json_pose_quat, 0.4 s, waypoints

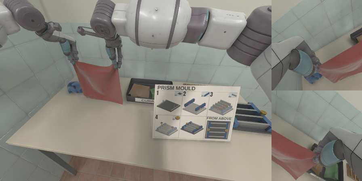R 735 169 320, 0 0 -100, 100 -2 0, 0, tips 22 53 153, 30 66 156, 6 61 154. L 737 408 333, 0 0 -100, -100 1 0, 0, tips 19 -53 153, 30 -65 156, 5 -63 154. Base. Head 6 40. Camera 210 8 590, 76 7 -64, 10 -100 0
{"right": {"position": [0.735, 0.169, 0.320], "rotation": [0.002, -0.713, -0.701, 0.000], "gripper": 0.000, "thumb": [0.022, 0.053, 0.153], "index": [0.030, 0.066, 0.156], "middle": [0.006, 0.061, 0.154]}, "left": {"position": [0.737, 0.408, 0.333], "rotation": [0.003, 0.705, -0.709, 0.000], "gripper": 0.000, "thumb": [0.019, -0.053, 0.153], "index": [0.030, -0.065, 0.156], "middle": [0.005, -0.063, 0.154]}, "base": [0.000, 0.000, 0.000], "head": [0.098, 0.699]}

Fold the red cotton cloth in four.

{"right": {"thumb": [0.025, 0.081, 0.141], "index": [0.029, 0.045, 0.147], "middle": [0.007, 0.055, 0.150]}, "left": {"position": [0.738, 0.407, 0.333], "thumb": [0.025, -0.080, 0.141], "index": [0.029, -0.043, 0.146], "middle": [0.007, -0.055, 0.149]}}
